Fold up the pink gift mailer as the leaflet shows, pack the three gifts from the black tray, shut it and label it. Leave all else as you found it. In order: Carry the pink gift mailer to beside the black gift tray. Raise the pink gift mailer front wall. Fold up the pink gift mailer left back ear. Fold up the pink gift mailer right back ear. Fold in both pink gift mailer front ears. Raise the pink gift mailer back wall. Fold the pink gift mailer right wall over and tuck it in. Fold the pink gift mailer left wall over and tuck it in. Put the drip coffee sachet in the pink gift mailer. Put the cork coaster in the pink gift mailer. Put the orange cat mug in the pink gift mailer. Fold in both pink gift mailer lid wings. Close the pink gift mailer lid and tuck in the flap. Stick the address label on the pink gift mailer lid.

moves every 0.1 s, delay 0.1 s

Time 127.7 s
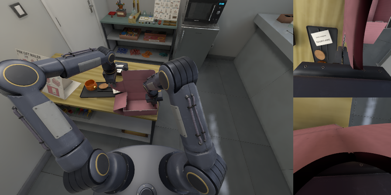C554 R520674358523597501597477501035e524556312 L449636371495600504501504400002e415554304 E500554

R502505498499498500497
R501503499499495500500
R501502499
R501500499
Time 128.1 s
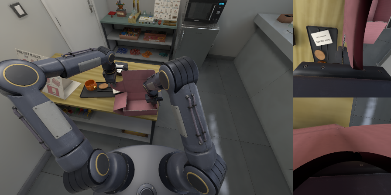C554 R520674358523597501597477504035e525556311 L449636371495600504501504400002e415554304 E500554

R501498499
R501497499500500500497
hold
R501499499500500500497
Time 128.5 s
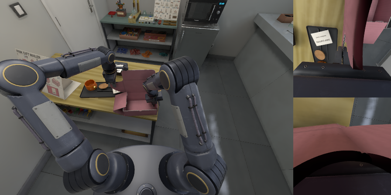C554 R520674358523597501597477505029e525556311 L449636371495600504501504400002e415554303 E500554

hold
R501499499500500500497
hold
R502500499500500499497
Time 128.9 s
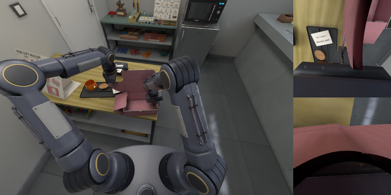C554 R520673358522598501597478505025e526555311 L449636371495600504501504400002e415554303 E500554

hold
R502500499500500498497
L501501499500501501533
hold
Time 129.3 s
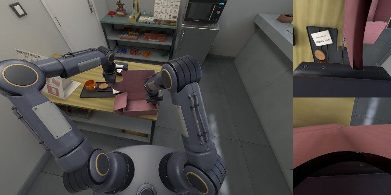C554 R520673358521598501598479505024e526555311 L449636371495600504501504400002e415554303 E500554

R502500499500500497497
L501501499
hold
hold
